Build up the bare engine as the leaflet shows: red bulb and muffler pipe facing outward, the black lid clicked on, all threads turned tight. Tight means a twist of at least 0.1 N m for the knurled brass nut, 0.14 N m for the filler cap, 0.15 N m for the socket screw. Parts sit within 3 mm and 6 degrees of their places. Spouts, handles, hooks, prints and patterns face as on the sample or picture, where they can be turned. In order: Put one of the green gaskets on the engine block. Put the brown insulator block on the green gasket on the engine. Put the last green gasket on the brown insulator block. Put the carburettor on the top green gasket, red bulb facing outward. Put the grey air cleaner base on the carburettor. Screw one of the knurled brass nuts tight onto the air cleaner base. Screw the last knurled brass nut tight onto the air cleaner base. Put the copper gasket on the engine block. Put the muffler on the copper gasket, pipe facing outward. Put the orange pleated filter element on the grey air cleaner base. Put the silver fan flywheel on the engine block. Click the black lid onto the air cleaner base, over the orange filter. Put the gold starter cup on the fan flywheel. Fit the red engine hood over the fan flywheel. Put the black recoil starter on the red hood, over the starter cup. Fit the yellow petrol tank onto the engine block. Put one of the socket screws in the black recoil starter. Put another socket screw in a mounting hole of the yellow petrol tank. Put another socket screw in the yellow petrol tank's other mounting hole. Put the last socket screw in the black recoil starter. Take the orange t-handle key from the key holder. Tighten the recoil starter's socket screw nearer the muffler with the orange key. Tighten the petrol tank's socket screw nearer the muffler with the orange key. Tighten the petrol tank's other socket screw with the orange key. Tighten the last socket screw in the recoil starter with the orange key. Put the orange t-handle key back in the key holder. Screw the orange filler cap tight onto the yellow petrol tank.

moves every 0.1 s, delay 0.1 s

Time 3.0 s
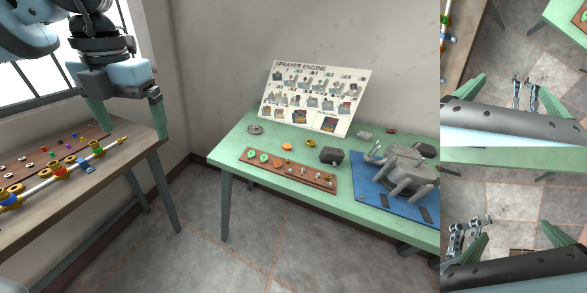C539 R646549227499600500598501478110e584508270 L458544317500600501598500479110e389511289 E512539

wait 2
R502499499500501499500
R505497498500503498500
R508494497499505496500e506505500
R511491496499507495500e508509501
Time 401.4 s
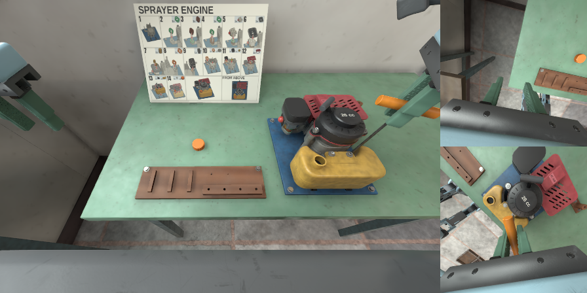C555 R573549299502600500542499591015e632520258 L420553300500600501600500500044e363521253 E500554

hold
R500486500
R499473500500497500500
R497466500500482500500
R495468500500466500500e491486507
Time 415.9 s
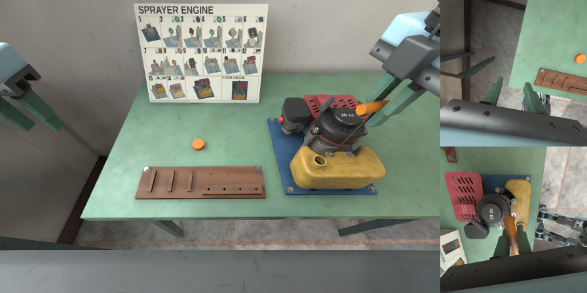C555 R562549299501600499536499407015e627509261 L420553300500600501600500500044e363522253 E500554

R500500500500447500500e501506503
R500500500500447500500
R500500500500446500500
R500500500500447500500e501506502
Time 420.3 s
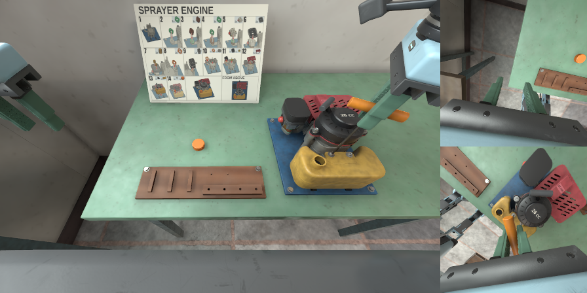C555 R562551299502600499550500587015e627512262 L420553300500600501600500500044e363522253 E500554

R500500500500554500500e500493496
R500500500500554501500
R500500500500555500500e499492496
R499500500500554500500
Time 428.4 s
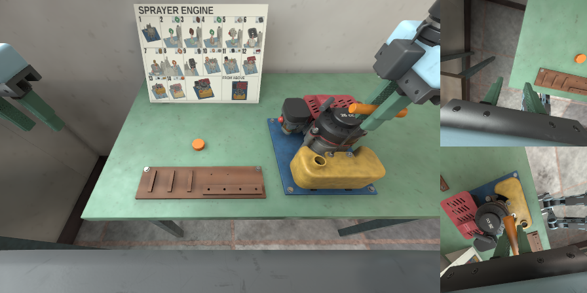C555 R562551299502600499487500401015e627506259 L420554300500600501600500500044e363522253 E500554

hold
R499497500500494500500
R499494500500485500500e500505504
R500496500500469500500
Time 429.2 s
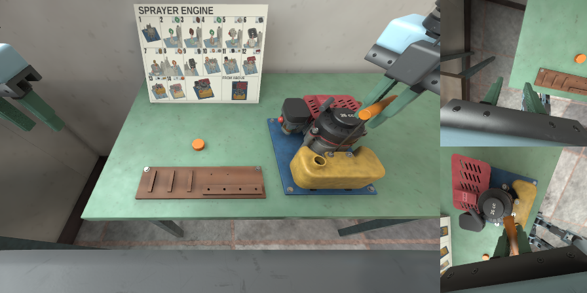C555 R562550299501600500557499418015e627510261 L420554301500600501600500500044e363522253 E500554

R500500500500447499500
R501500500500447499500e500505503
R500500500500447500500
R500500499500447500500e500502501
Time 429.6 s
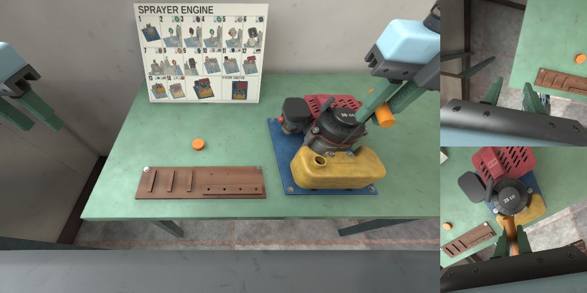C555 R562549299502600500599498484015e627513262 L420553300500600501600500500044e363521253 E500554

R500500500499447500500
R500500500500447500500e500504502
R500501500500446500500
R500500500500446500500
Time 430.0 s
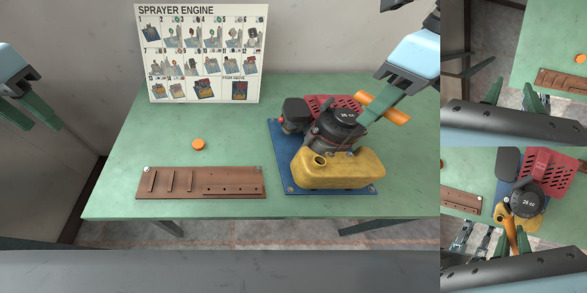C555 R562550299501600500580499560015e627515263 L420553300500600501600500500044e363521253 E500554

R500500500500447500500e500506503
R500500500500447500500
R500500500500447500500e500504502
R500500500500447500500
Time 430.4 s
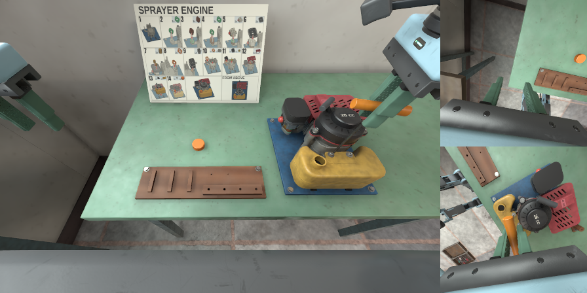C555 R562550299501600499512500599015e627518265 L420553300500600501600500500044e363521253 E500554

R500499500500447500500
R500500500500446500500
R500500500500446500500e499505503
R500500500500447500500e500500500
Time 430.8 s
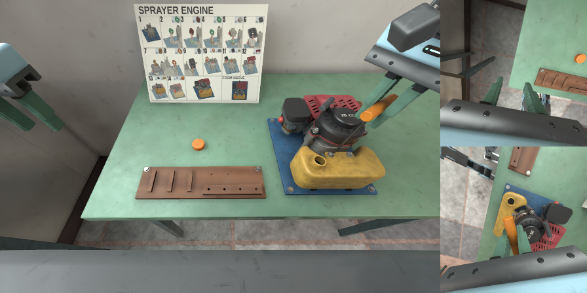C555 R562550299501600499437501577015e627521266 L420554300500600501600500500044e363521253 E500554

R500500500500447500500
R500500500500447500500e501497498
R500500500500447500500e502496497
R500500500500447500500
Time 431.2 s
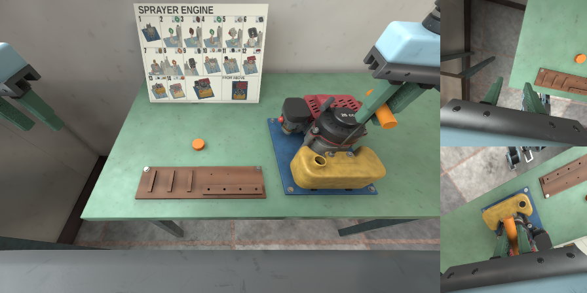C555 R562550299502600499400502508015e627521267 L420553300500600501600500500044e363522253 E500554

R500501500500450500500e500505502
R500501500500469500500
R500501500500489500500e502497497
R499503500
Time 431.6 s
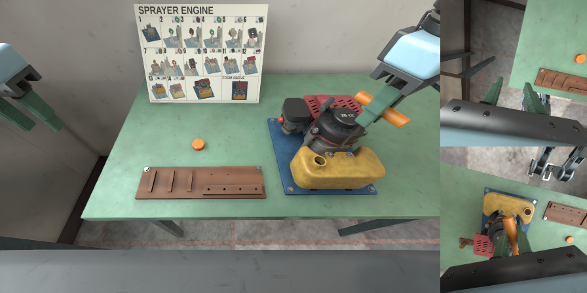C555 R562550299502600499412501453015e627522267 L420554300500600501600500500044e363521253 E500554

R499504500e502495496
Re502497497
R500501500
hold
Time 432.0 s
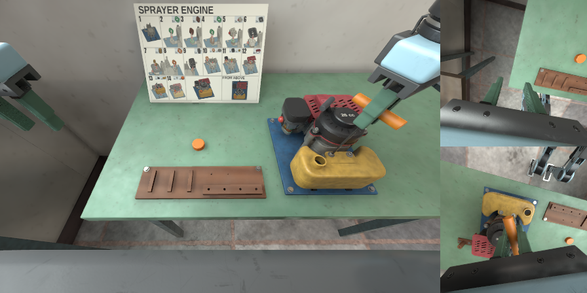C555 R562551299502600500412501452015e627520266 L420553300500600501600500500044e363521253 E500554

hold
R500501501500523501500
R501501501500545501500
R501500501500554500500e501493496
R500500500500555500500
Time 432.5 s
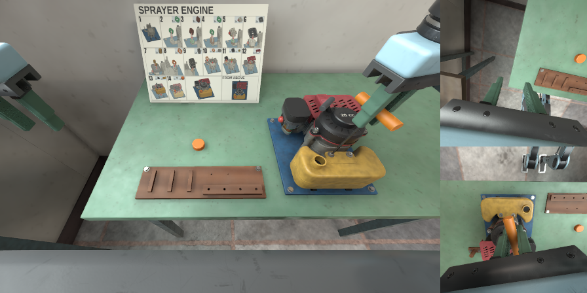C555 R562551299501600499401501483015e627520266 L420553300500600501600500500044e363521253 E500554

R500500500500554499500e501492496
R500500499500552499500
R500500499500539500500
R500500500500525500500
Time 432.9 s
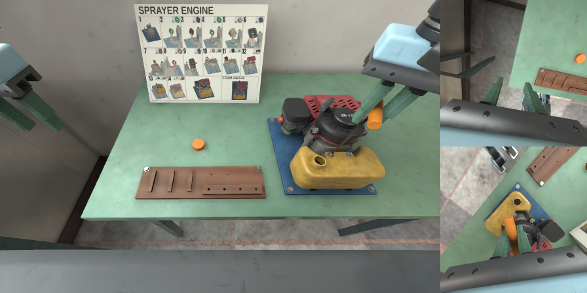C555 R562551299501600500420501560015e628516264 L420554300500600501600500500044e363522253 E500554

R500500500499519500500
R500500500500518500500e500496498
R500500500500518500500
R500500500500521500500
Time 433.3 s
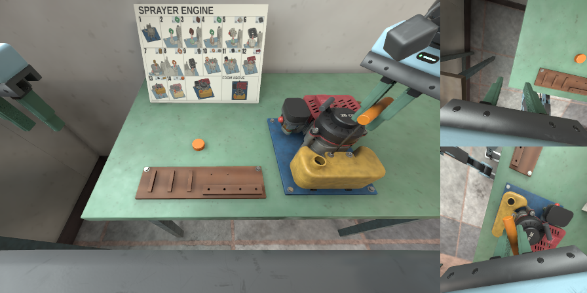C555 R562551299501600500444501583015e628515263 L420554300500600501600500500044e363522253 E500554

R500500500500533500500
R500500500500546500500e501494496
R500500500500553500500
R500500500500555500500e500492496
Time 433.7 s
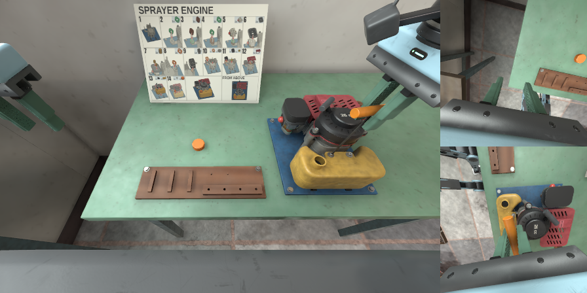C555 R562551299501600500491500600015e628514262 L420554300500600501600500500044e363522253 E500554

R500500500500555500500
R500500500500554500500
R500500500500554500500e499492496
R500500500500554500500
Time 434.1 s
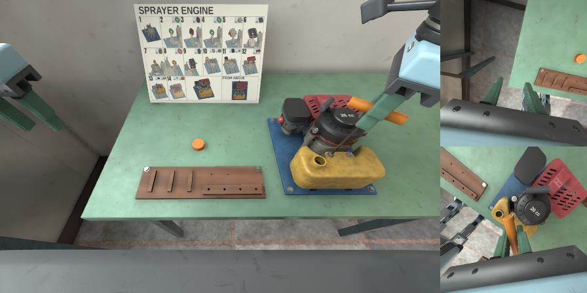C555 R562552299502600500567499574015e627511261 L420554301500600501600500500044e363522253 E500554

R500500500500555500500
R500500500500555500500e499492496
R500500500500553500500e500496498
R500500500500552500500
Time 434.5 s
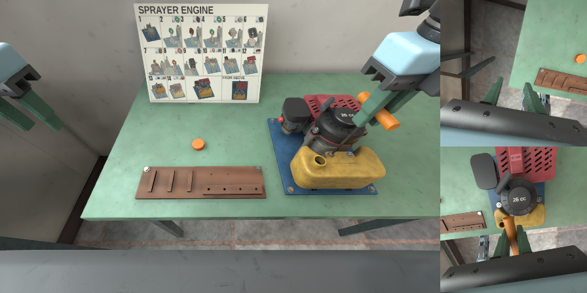C555 R562551299502600499599498512015e627507259 L420553300500600501600500500044e363521253 E500554

R500500500500552501500
R500500500500552501500e501501499
R500500500500553500500
R499500500500554500500
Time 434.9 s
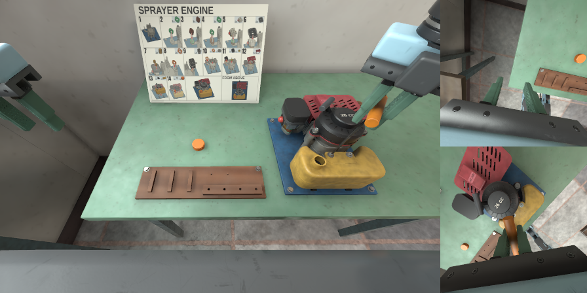C555 R562552299501600499572498430015e627507259 L420554300500600501600500500044e363522253 E500554

R499500500500554500500
R500499500501552500500
R500499500500536501500
R500499500500515501500
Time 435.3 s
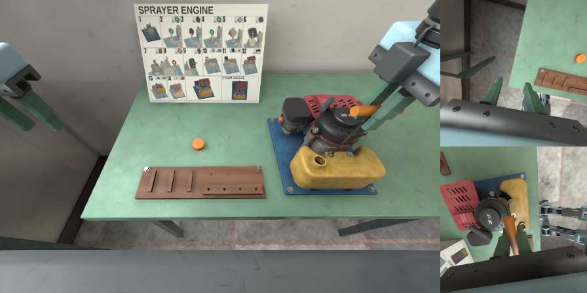C555 R562552299502600499500499400015e627506259 L420553300500600501600500500044e363521253 E500554

hold
hold
R500497500500493500500
R500494500500485500500e500507505
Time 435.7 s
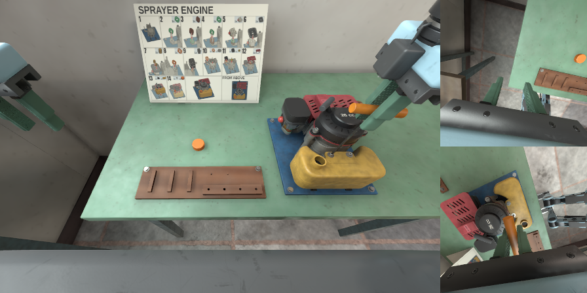C555 R562552299501600499487499401015e627506258 L420553300500600501600500500044e363521253 E500554

R500496500500471500500
R500499500500457500500
R500500500500451500500
R500500500500450500500e500505503
